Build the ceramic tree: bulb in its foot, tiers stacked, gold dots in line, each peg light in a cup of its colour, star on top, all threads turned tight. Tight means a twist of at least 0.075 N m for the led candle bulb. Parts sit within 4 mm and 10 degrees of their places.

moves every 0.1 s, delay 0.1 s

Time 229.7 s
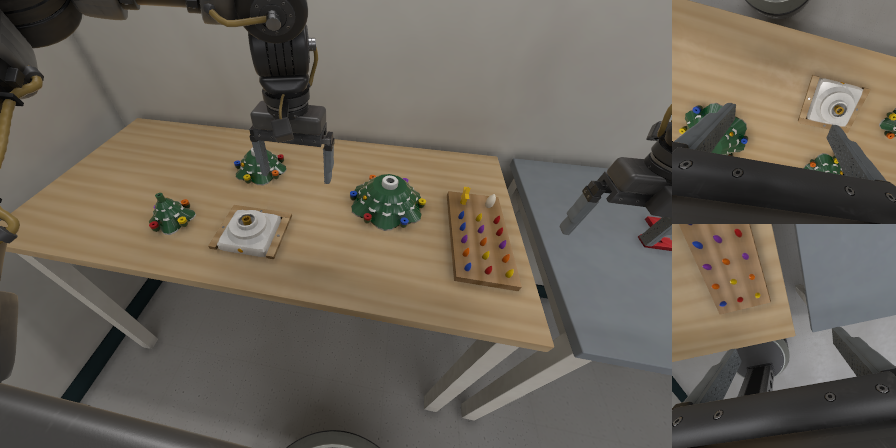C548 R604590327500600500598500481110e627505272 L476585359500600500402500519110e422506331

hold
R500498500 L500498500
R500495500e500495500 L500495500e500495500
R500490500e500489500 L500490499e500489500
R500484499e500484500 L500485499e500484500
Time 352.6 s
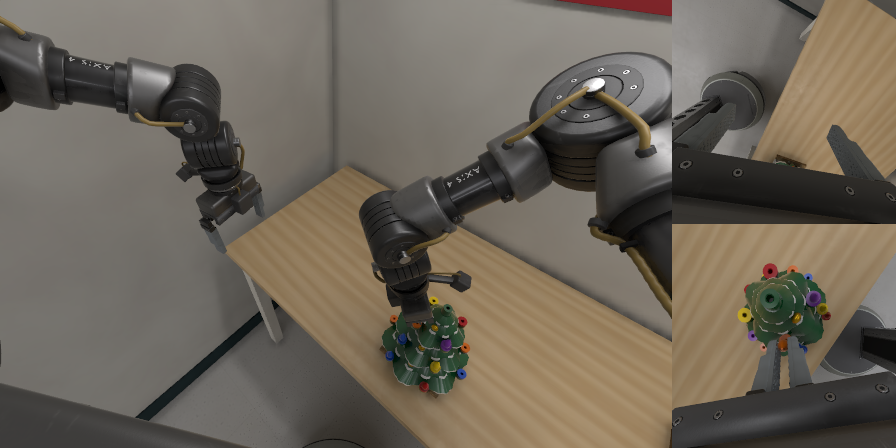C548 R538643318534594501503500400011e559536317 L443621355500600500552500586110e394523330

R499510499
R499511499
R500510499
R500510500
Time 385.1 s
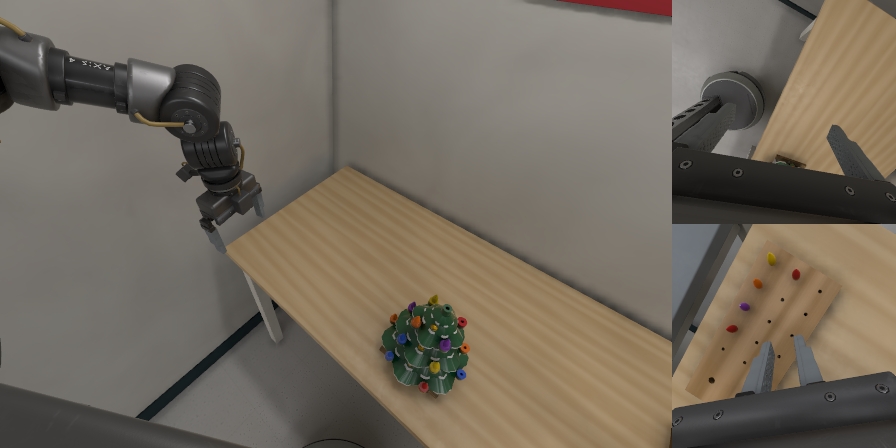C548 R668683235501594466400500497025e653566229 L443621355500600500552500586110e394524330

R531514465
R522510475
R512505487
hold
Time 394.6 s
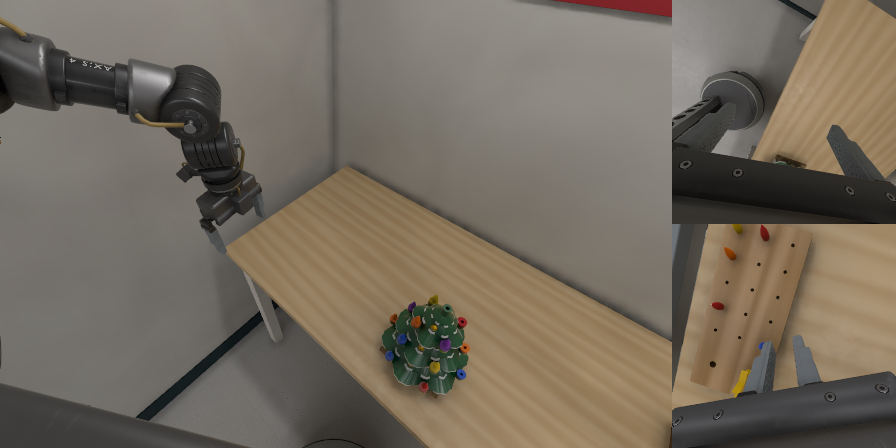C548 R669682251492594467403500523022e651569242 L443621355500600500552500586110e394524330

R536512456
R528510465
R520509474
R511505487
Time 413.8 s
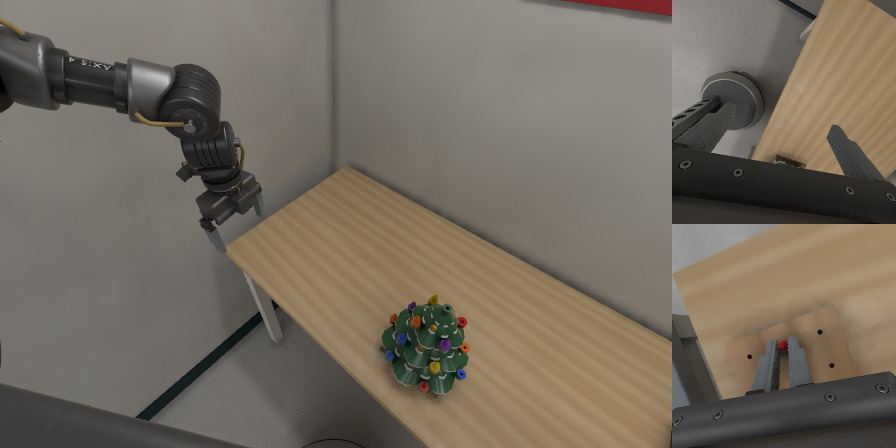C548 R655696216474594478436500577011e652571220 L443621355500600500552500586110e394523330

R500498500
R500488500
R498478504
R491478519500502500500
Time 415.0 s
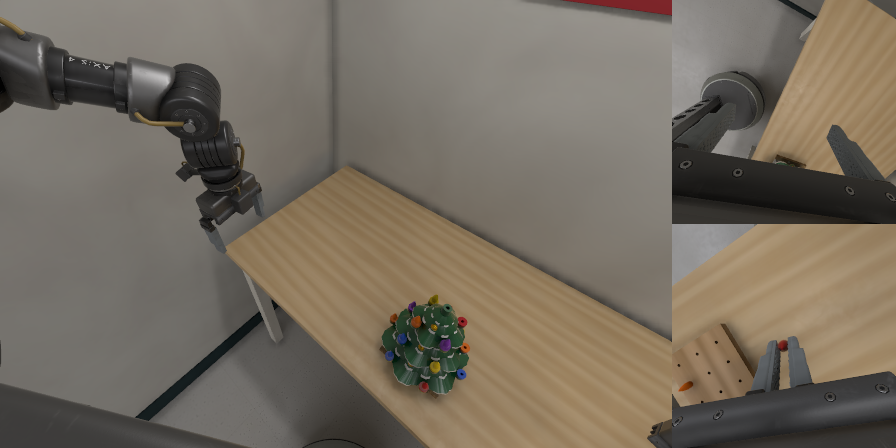C548 R631676260470594485454500589011e653566228 L443621355500600500552500586110e394523330

R458479546500509500500e498498526
R455478544500510500500
R453476541500510501500
R452475538500510501500
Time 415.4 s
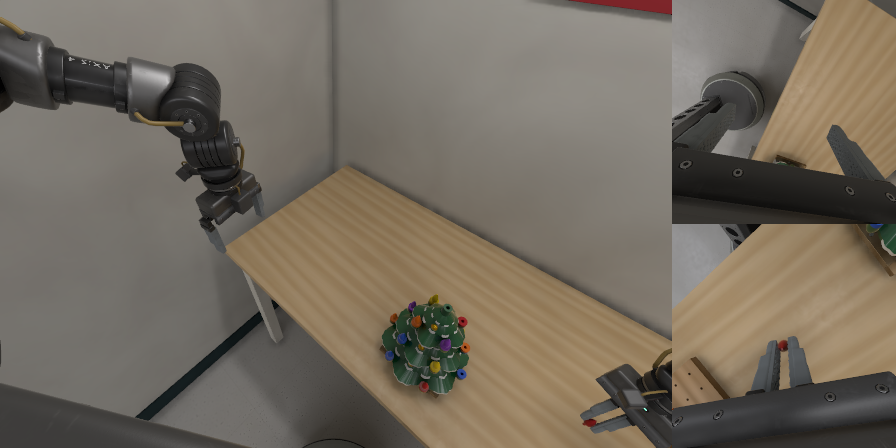C548 R612666279468594489467500595011e652565239 L443620355500600500552500586110e394523330

R450475536500509500500
R450475535500509500500
R450476536500509501500
R450476538500509501500
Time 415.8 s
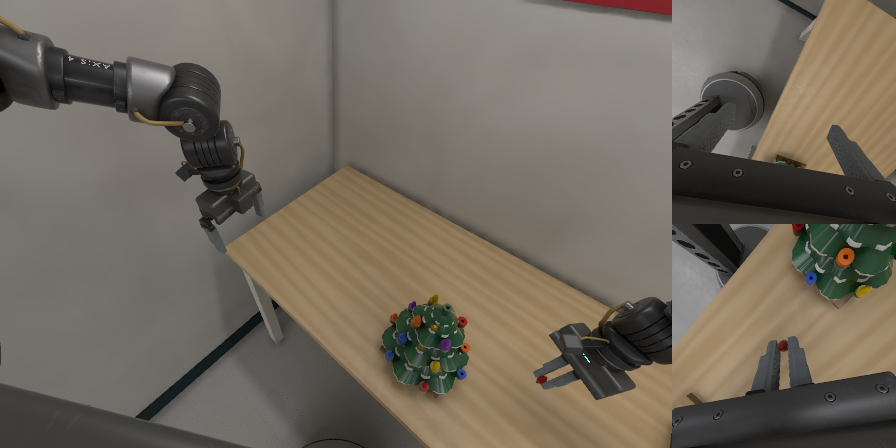C548 R591655295467594494481500598011e648566254 L443620355500600500552500586110e394523330

R451476538500509500500e480496547
R453477539500508500500e476494549
R456480540500507500500e474495546
R464485534500506500500
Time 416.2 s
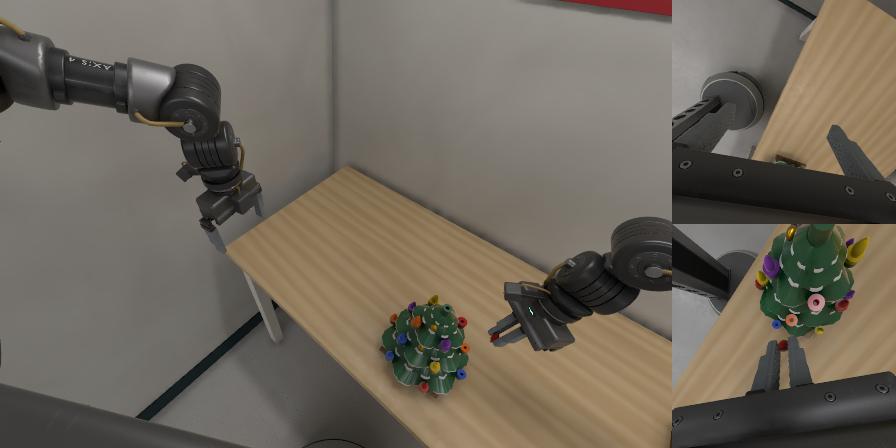C548 R570646312466594497492500600011e638565275 L443621355500600500552500586110e394523330

R474490526500504500500
R487496513
hold
R501499499
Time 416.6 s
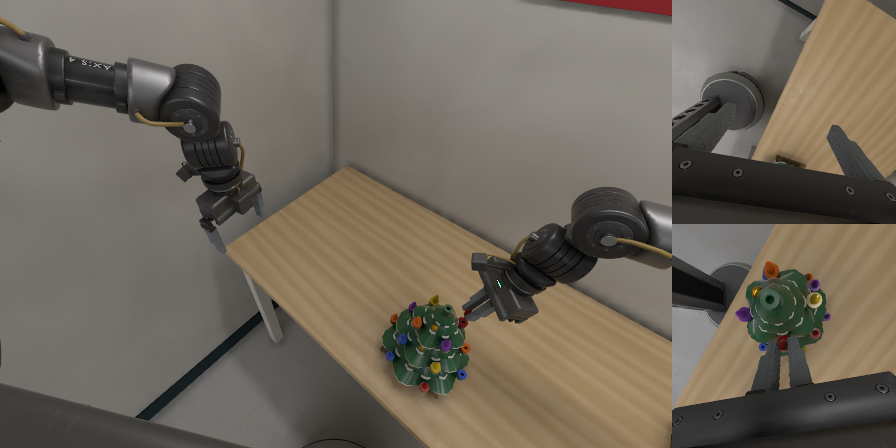C548 R563643318466594498496500600011e632564282 L443621355500600500552500586110e394523330

hold
R500500500
hold
R500503500
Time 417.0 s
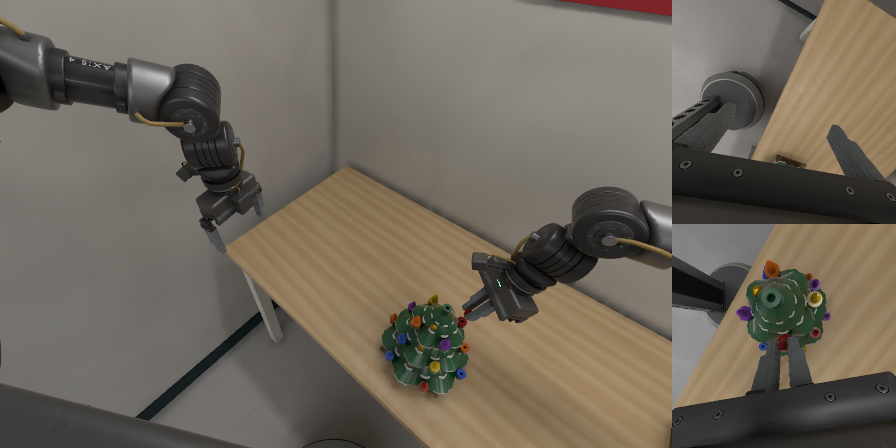C548 R563643319466594498496500600011e632564282 L443621355500600500552500586110e394523330

R500508499
R501511499500501501500
R501511499
R501510500
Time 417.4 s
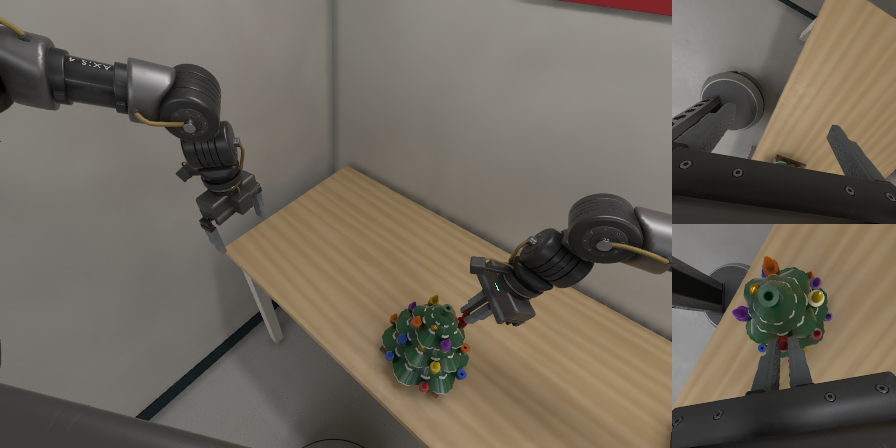C548 R563647318465594499497500600011e632567281 L443621355500600500552500586110e394523330

R500511500
R499509500
R499505500
R500501500
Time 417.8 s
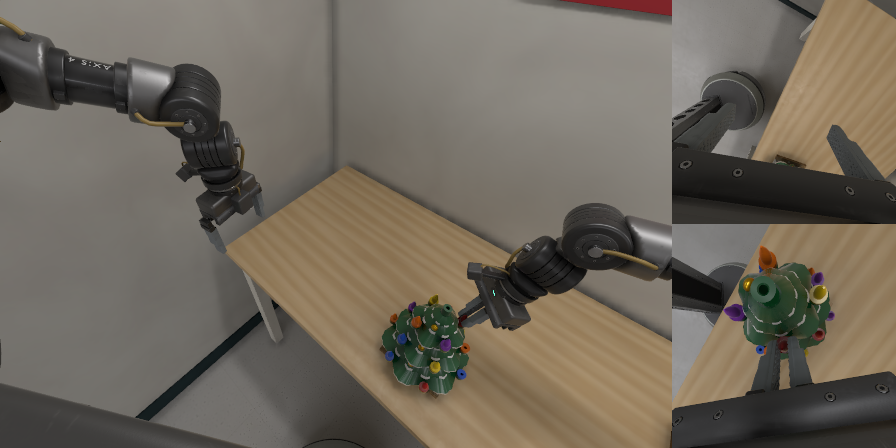C548 R563651318465594499497500600011e632569281 L443621355500600500552500586110e394523330

hold
hold
R500500500500500500511
hold
hold
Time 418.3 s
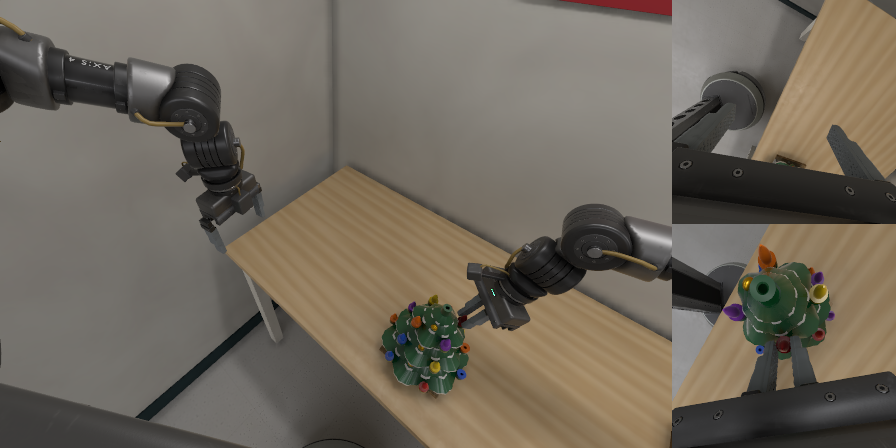C548 R563651318465594499497500600022e632569281 L443621355500600500552500586110e394523330

hold
R504494500
R512485500
R522488493
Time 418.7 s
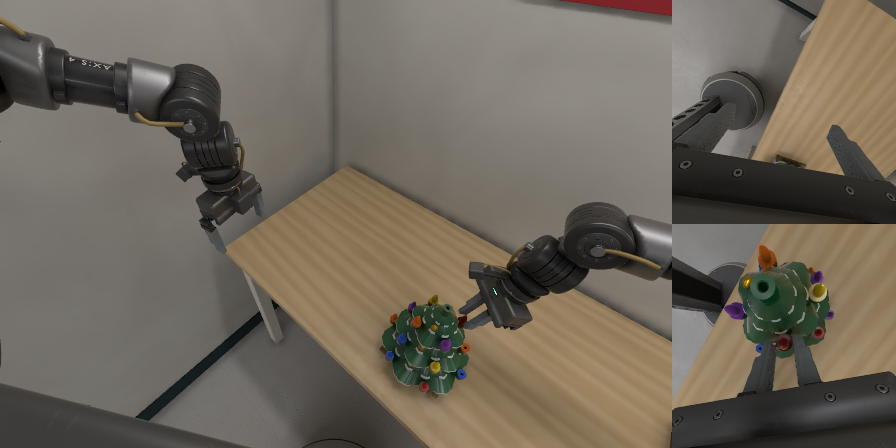C548 R566648318465594499497500600022e633567280 L443621355500600500552500586110e394523330

R530503478
R538516466500499500500
R544522462e525501455
R547522462
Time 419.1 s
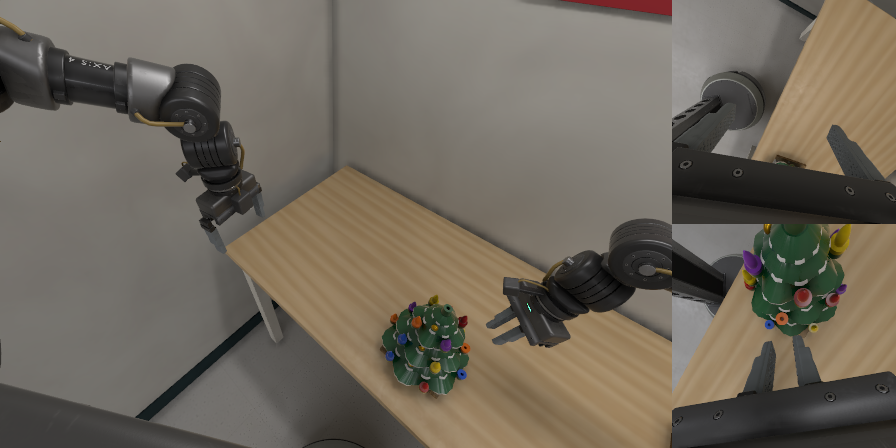C548 R581653307465594499496500600022e643567265 L443621355500600500552500586110e394523330

R548520462500499500500
R548518464
R550517465
R551516465
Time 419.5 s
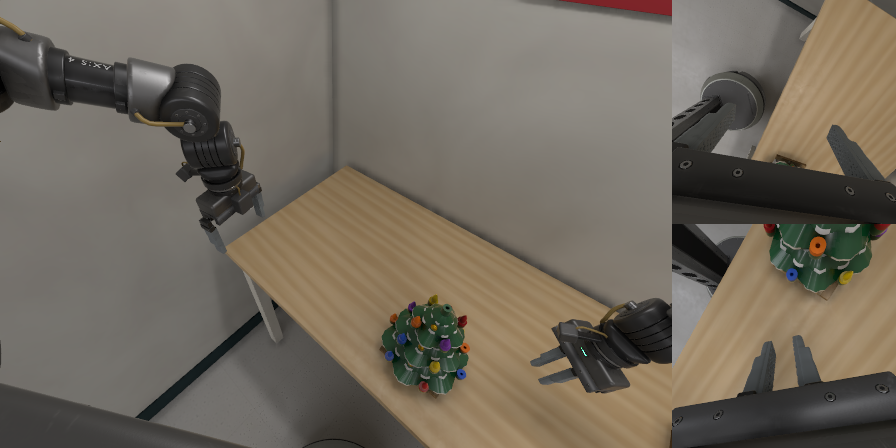C548 R602661291465594498495500600022e651566244 L443621355500600500552500586110e394523330

R552515465500499499500
R552514465
R552512466500499500500
R552511466
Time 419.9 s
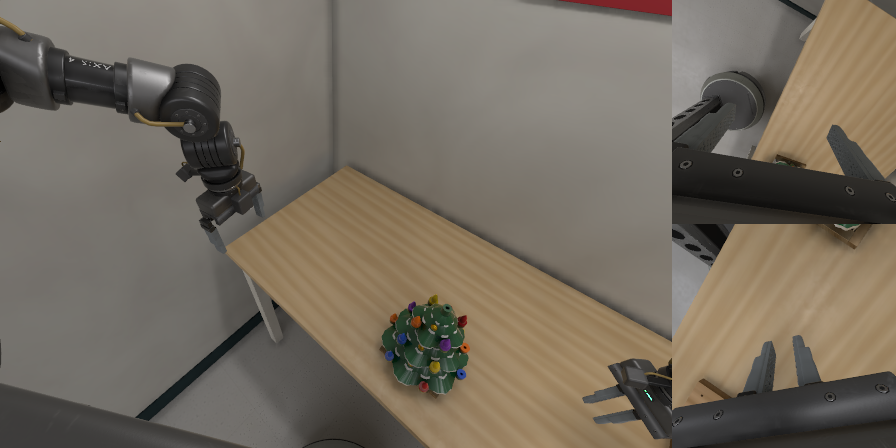C548 R625667276465594498494500600022e653564229 L443621355500600500552500586110e394523330

R553511465
R551511464
R550511462500499500500
R548511458
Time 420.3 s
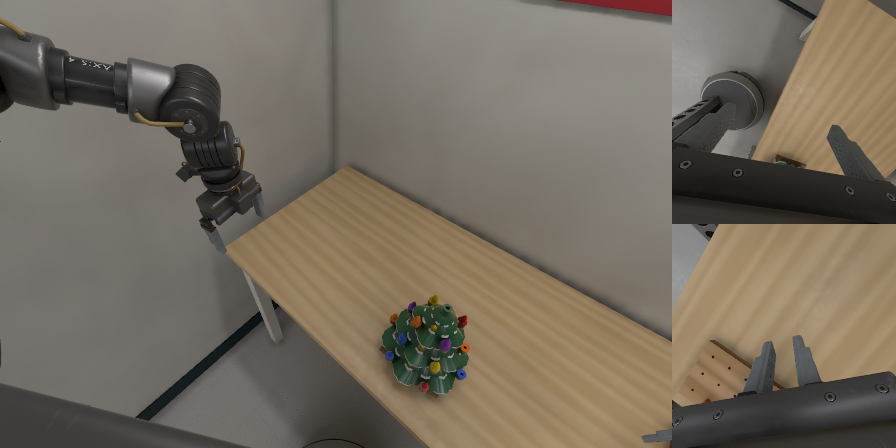C548 R648672260465594498493500600022e654562221 L443621355500600500552500586110e394523330

R545511457
R540513453
R535515450
R528517446
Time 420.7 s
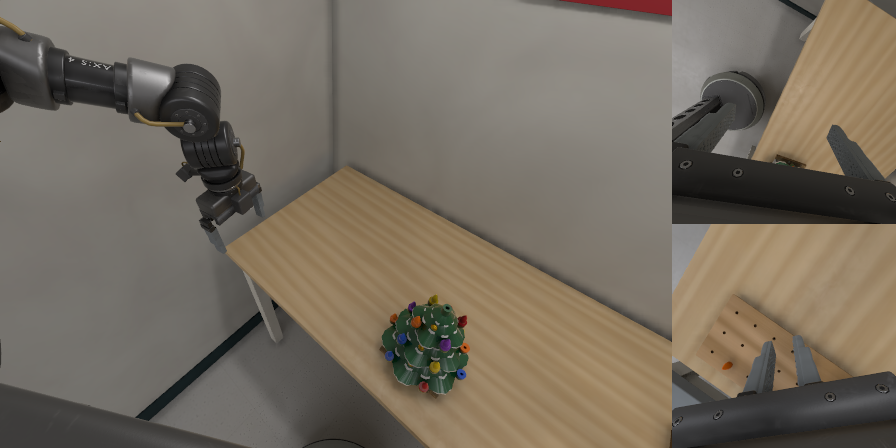C548 R665678240465594498493500600022e653564218 L443621355500600500552500586110e394523330

R519520444
R510521450
R503519461500500499500
R499513476
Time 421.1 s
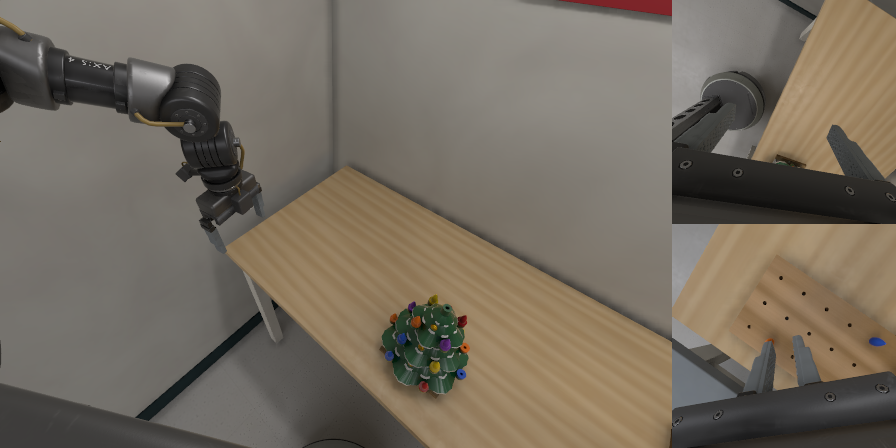C548 R671686219465594498492500600022e652569215 L443621355500600500552500586110e394523331

R499505490
hold
hold
hold
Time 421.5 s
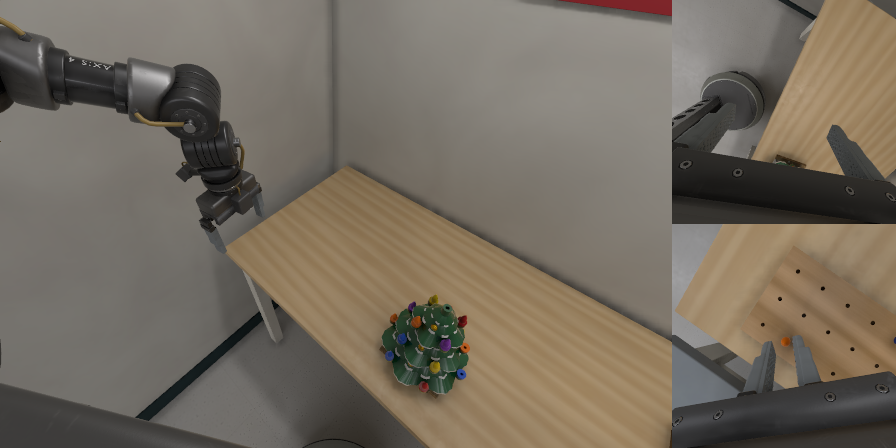C548 R671687216466594498492500600022e652569214 L443621355500600500552500586110e394523330

R500513500
R500525500499499500500
R499524501
R500514501500500499486
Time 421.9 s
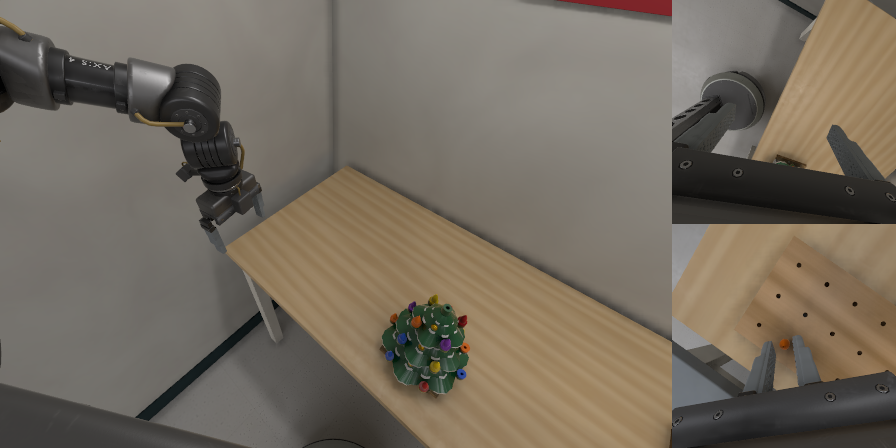C548 R671695216465594497492501600022e650577217 L443621355500600500552500586110e394523330

R500505500
hold
hold
R500498500
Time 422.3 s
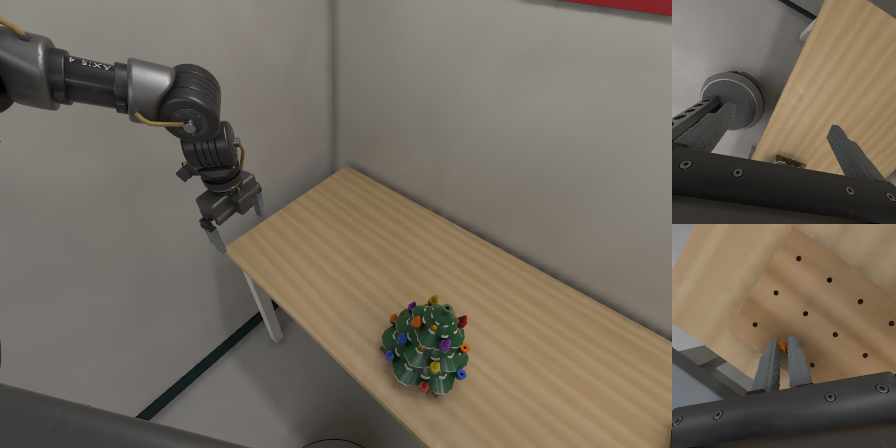C548 R671696217466594497492500600011e650578217 L443621355500600500552500586110e394523330

R500489500
R498479503
R489478518500501500500
R479483535500503500500
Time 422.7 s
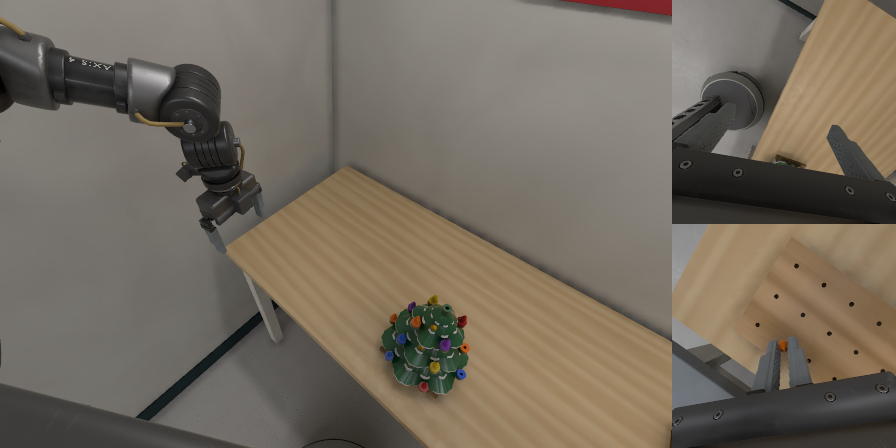C548 R669690220467594497493500600011e652570215 L443621355500600500552500586110e394523330

R472487547500505501500
R468488553500506501500
R465490555500506500500
R464490553500507500500
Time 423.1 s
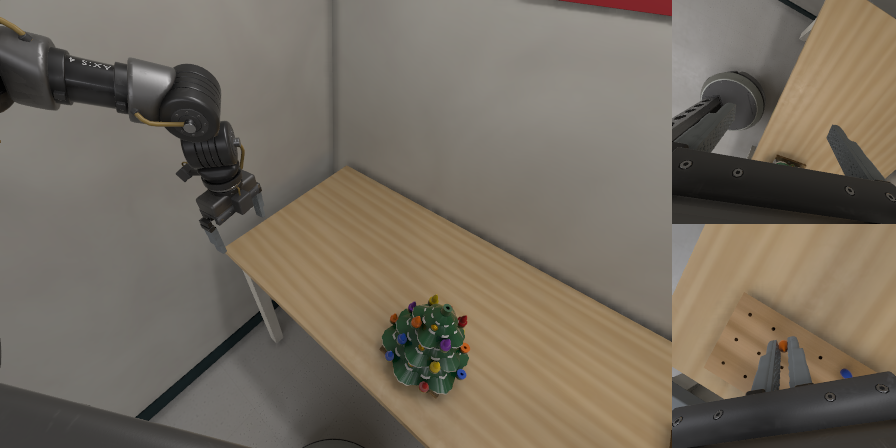C548 R656684241466594500501500600011e653565216 L443621355500600500552500586110e394523330

R461490551500507501500
R458489549500507501500
R454489547500508500500
R453489543500508500500
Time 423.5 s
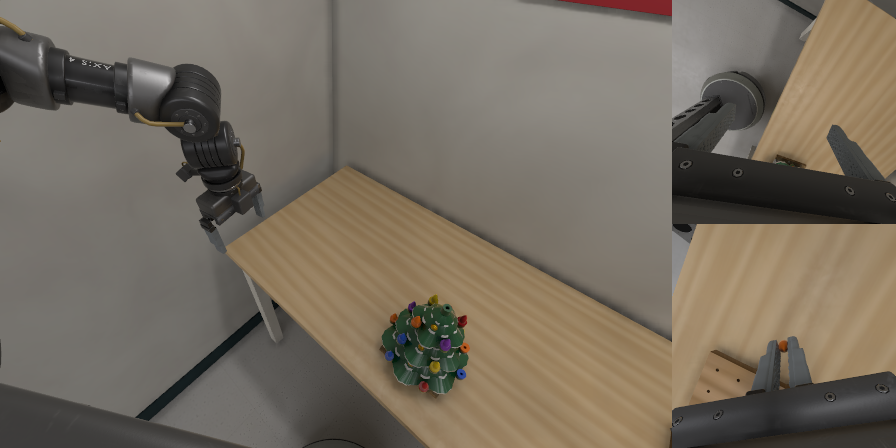C548 R637680263467594504512500599011e653566221 L443621355500600500552500586110e394523330

R451488540500507500500
R449487538500507501500e499504520
R448486536500508501500
R447485535500508500500
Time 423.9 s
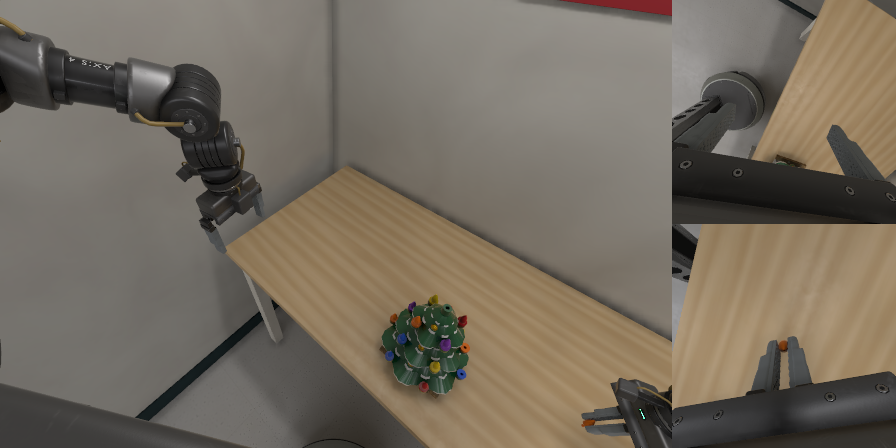C548 R616674279467594507523500597011e652569229 L443621355500600500552500586110e394523330

R446484533500508500500
R446482533501507500500
R447482533500507501500
R448482533500507501500
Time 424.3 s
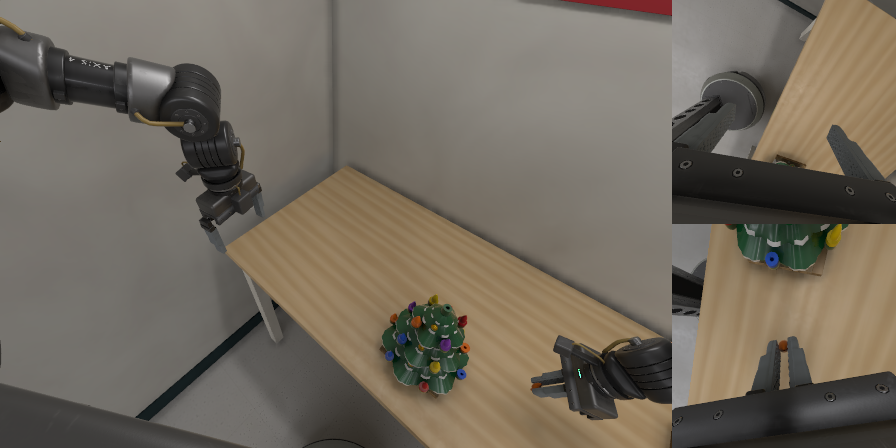C548 R593667294468594511534500594011e649574243 L443621355500600500552500586110e394523330

R449482533500506500500e483509548
R451482533500505500500e480506551
R459486528500504500500
R471491519500503500500
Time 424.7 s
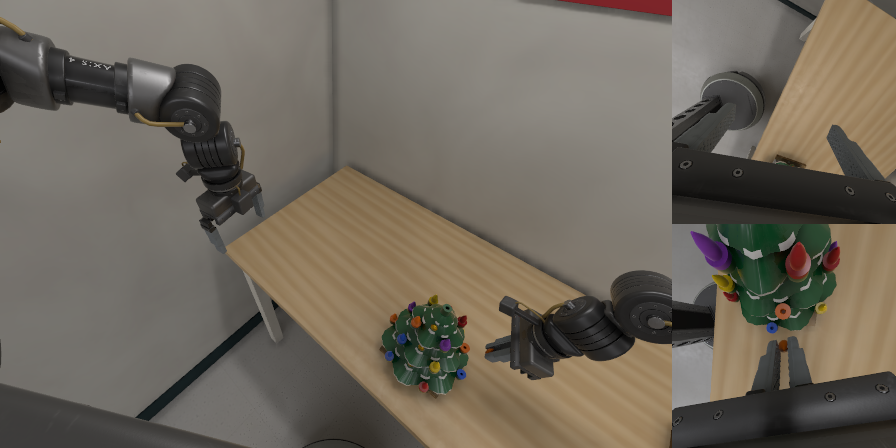C548 R572660307469594514541500591011e641577263 L443621355500600500552500586110e394523330

R485495510
R496498502
hold
hold
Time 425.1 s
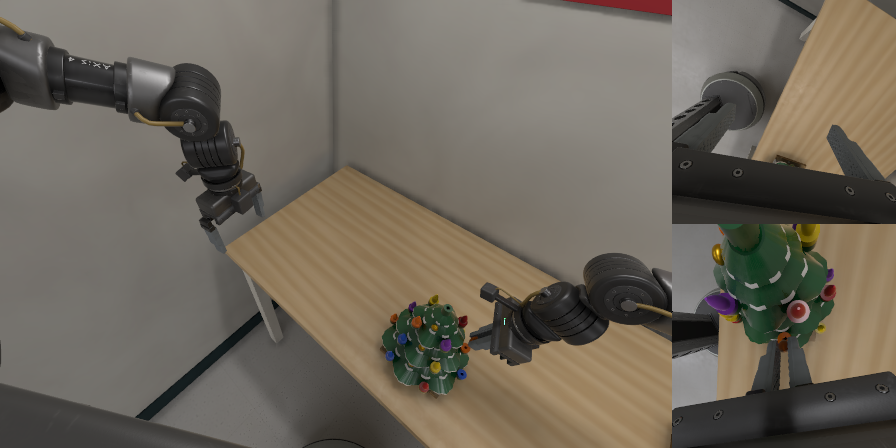C548 R568658310469594514542500591011e639578267 L443621355500600500552500586110e394523330

hold
hold
R498506501500501500500
R497511501
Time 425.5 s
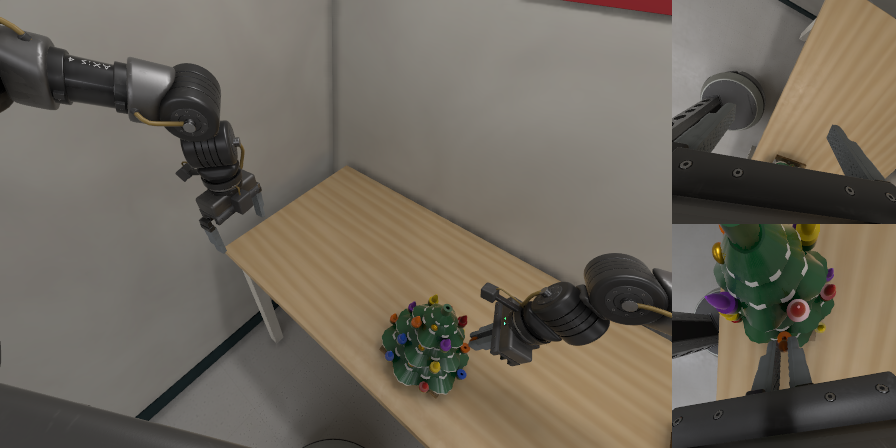C548 R568659310469594514543500590011e639578267 L443621355500600500552500586110e394523330

R498512501
R499510500
R500510500
R500511500
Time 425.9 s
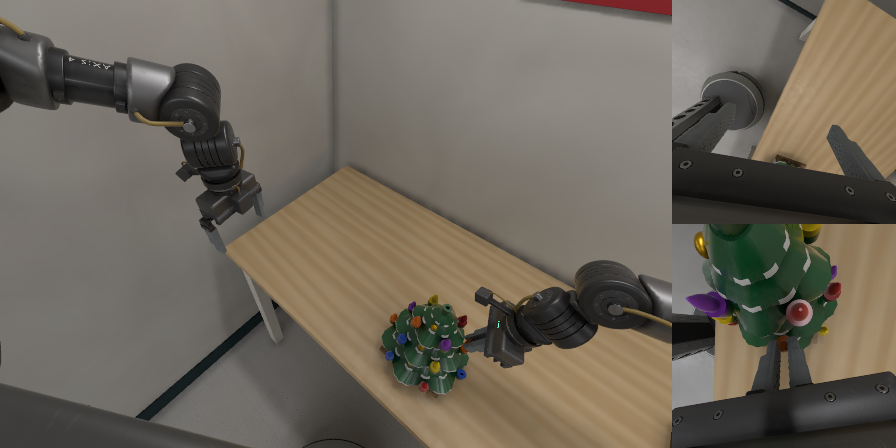C548 R567664310469594514543500590011e638582267 L443621355500600500552500586110e394523330

R500507500
hold
hold
R500500500500500500511
hold
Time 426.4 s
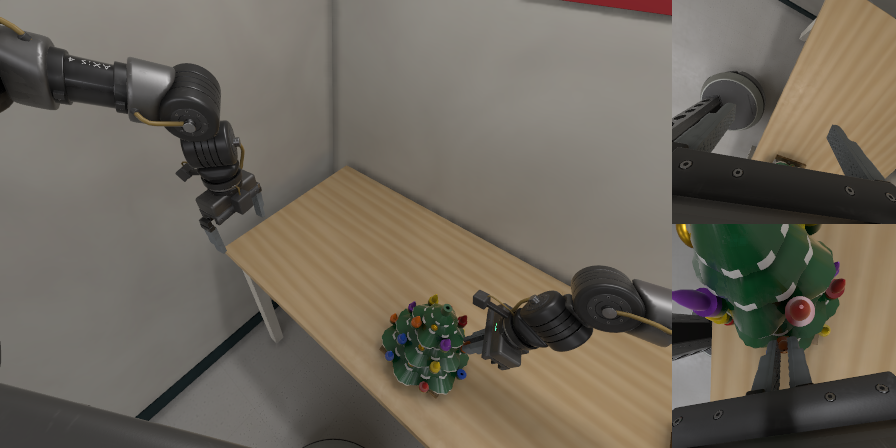C548 R567666310469594515543500590011e637583267 L443621355500600500552500586110e394523330

hold
hold
R501498499
R507490496
